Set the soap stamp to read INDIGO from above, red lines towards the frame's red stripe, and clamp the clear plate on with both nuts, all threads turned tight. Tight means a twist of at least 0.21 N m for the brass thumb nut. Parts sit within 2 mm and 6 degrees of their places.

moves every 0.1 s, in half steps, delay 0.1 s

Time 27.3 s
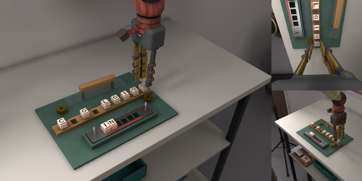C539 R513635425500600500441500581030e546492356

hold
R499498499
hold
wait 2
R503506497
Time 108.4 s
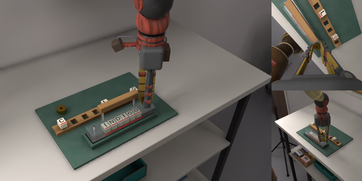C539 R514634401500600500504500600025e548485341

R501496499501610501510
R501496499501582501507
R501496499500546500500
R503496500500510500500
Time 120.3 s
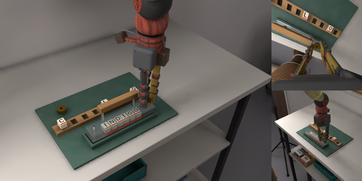C539 R514634401500600500552500586026e548485341

R503496500500512500500
R503496500500482500500
R504496499500440500500
R503498497500406500500
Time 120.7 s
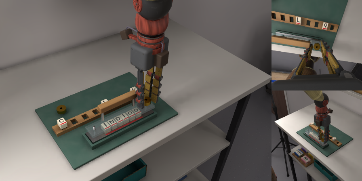C539 R514634401500600500563500577033e548485341

R501498499500388500500
R501496499500384500500
R503496500500384500500
R503496500500392500490
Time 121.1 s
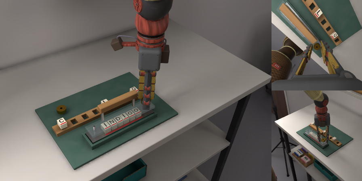C539 R514634401500600500494500600033e547485341

R503498500500420500500
R503496500500454500500
R503496497500490500500
R503496497500518500500
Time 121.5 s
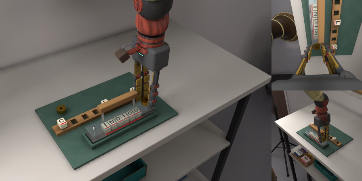C539 R514634401500600500440500580029e548485342

R503498497499560501500
R504498499499594501500
R504498499500612500496
R504498499500614500500
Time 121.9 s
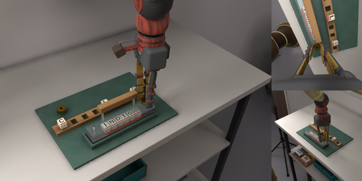C539 R514634401500600500473500596026e548485342

R504498499500616500500
R504498499500610500510
R503498497500580500507
R503498497500546500500
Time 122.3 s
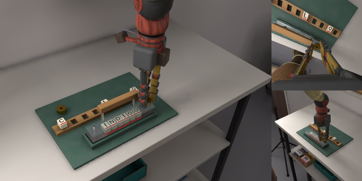C539 R514634401500600500552500585025e548485342

R503498497500520500500
hold
hold
R503496500500500500500
